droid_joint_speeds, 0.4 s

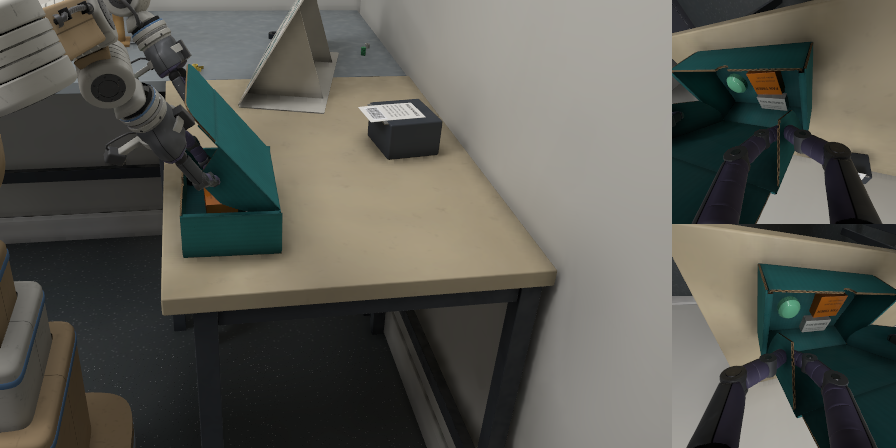R joints 123 28 -103 123 -61 -12 93, 447 -102 131, 52 32 -80, -14 95 28, 0, tips 0 -4 144, 0 9 146. L joints 123 29 -102 124 -61 -11 92, 446 102 131, 51 -32 -80, 15 95 -28, 0, tips 0 7 145, 0 -6 147. Torso joints 374. Base. Camera 446 -1065 636, 16 84 -52, 99 -16 5

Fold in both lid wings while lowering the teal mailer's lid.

[-0.12, 0.14, -0.05, 0.25, 0.11, -0.35, -0.14, 1.00, 0.000, -0.002, 0.002, 0.000, -0.002, -0.003, -0.11, 0.14, -0.05, 0.25, 0.11, -0.35, -0.13, 1.00, 0.000, 0.003, 0.002, 0.000, 0.002, -0.002, 0.000, 0.000, 0.000, 0.000]
